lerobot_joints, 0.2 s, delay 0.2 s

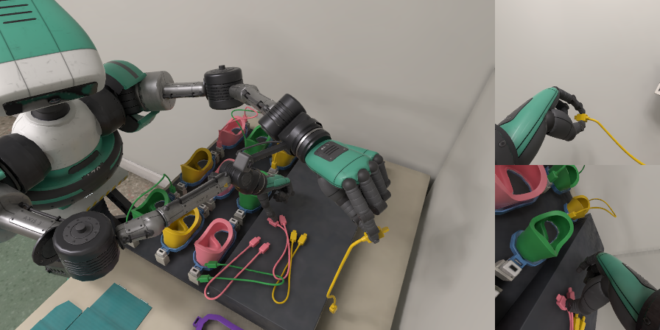R joints 99 -3 -93 71 74 -44 -19, 546 238 25, 44 1 -90, -2 100 0, 38, tips 13 11 125, 15 84 126, 7 44 74, -10 40 66, -21 39 60. L joints 113 20 -78 62 55 -31 22, 780 5 361, 72 -19 -67, -54 45 -71, 1, tips 15 -36 124, 26 -59 125, 7 -45 62, -10 -43 56, -22 -42 51. Torso joints 178. Base. Camera 776 -330 740, -37 64 -67, 86 51 0
{"right_j1.pos": 98.5, "right_j2.pos": -3.5, "right_j3.pos": -92.8, "right_j4.pos": 70.6, "right_j5.pos": 73.9, "right_j6.pos": -44.0, "right_j7.pos": -19.3, "right_grip.pos": 40, "right_thumb_x.pos": 12.9, "right_thumb_y.pos": 10.6, "right_thumb_z.pos": 124.5, "right_index_x.pos": 15.4, "right_index_y.pos": 83.5, "right_index_z.pos": 125.7, "right_middle_x.pos": 6.6, "right_middle_y.pos": 43.5, "right_middle_z.pos": 74.1, "right_ring_x.pos": -10.1, "right_ring_y.pos": 39.9, "right_ring_z.pos": 66.0, "right_little_x.pos": -21.3, "right_little_y.pos": 38.9, "right_little_z.pos": 59.8, "left_j1.pos": 113.4, "left_j2.pos": 20.0, "left_j3.pos": -77.7, "left_j4.pos": 62.1, "left_j5.pos": 54.6, "left_j6.pos": -31.1, "left_j7.pos": 22.3, "left_grip.pos": 1, "left_thumb_x.pos": 15.2, "left_thumb_y.pos": -35.8, "left_thumb_z.pos": 123.9, "left_index_x.pos": 26.0, "left_index_y.pos": -58.5, "left_index_z.pos": 125.2, "left_middle_x.pos": 6.8, "left_middle_y.pos": -45.3, "left_middle_z.pos": 62.4, "left_ring_x.pos": -10.3, "left_ring_y.pos": -42.8, "left_ring_z.pos": 55.9, "left_little_x.pos": -22.1, "left_little_y.pos": -41.8, "left_little_z.pos": 50.7, "t1.pos": 178.5, "forward.pos": 0.0, "left.pos": 0.0, "turn_left.pos": 0.0}

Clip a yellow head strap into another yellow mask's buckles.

{"right_j1.pos": 97.8, "right_j2.pos": -3.3, "right_j3.pos": -92.9, "right_j4.pos": 70.3, "right_j5.pos": 74.0, "right_j6.pos": -43.2, "right_j7.pos": -19.8, "right_grip.pos": 39, "right_thumb_x.pos": 18.8, "right_thumb_y.pos": 11.2, "right_thumb_z.pos": 124.2, "right_index_x.pos": 15.8, "right_index_y.pos": 82.9, "right_index_z.pos": 125.3, "right_middle_x.pos": 6.6, "right_middle_y.pos": 43.6, "right_middle_z.pos": 74.1, "right_ring_x.pos": -10.1, "right_ring_y.pos": 39.9, "right_ring_z.pos": 65.8, "right_little_x.pos": -21.0, "right_little_y.pos": 38.8, "right_little_z.pos": 59.8, "left_j1.pos": 112.0, "left_j2.pos": 22.4, "left_j3.pos": -76.6, "left_j4.pos": 55.4, "left_j5.pos": 64.7, "left_j6.pos": -25.8, "left_j7.pos": 8.7, "left_grip.pos": 0, "left_thumb_x.pos": 24.7, "left_thumb_y.pos": -55.9, "left_thumb_z.pos": 116.1, "left_index_x.pos": 20.2, "left_index_y.pos": -36.1, "left_index_z.pos": 114.4, "left_middle_x.pos": 6.7, "left_middle_y.pos": -45.4, "left_middle_z.pos": 62.4, "left_ring_x.pos": -10.4, "left_ring_y.pos": -43.0, "left_ring_z.pos": 55.8, "left_little_x.pos": -21.6, "left_little_y.pos": -41.4, "left_little_z.pos": 51.0, "t1.pos": 178.1, "forward.pos": 0.1, "left.pos": -0.2, "turn_left.pos": 0.0}
